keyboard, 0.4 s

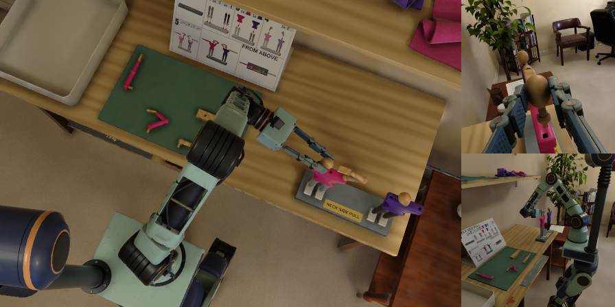R 249 1152 299, 82 18 -54, -53 -11 -84, 30. Base. Camera 1481, 0 96 27, 100 0 0

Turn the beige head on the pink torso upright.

> f13 w2 l1 x30
